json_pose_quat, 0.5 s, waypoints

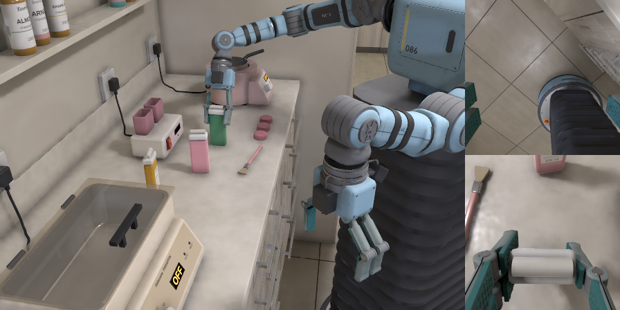R 365 -484 94, 35 35 -87, 71 -71 0, 49. L 552 212 176, 0 0 -100, 0 -100 0, 120. Camera 985 604 681, -46 -74 -50, -84 54 -3
{"right": {"position": [0.365, -0.484, 0.094], "rotation": [0.100, -0.893, -0.369, -0.238], "gripper": 0.049}, "left": {"position": [0.552, 0.212, 0.176], "rotation": [0.000, -1.000, 0.000, 0.000], "gripper": 0.120}}

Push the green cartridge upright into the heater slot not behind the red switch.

{"right": {"position": [0.416, -0.538, 0.187], "rotation": [0.031, -0.959, -0.117, -0.256], "gripper": 0.039}}
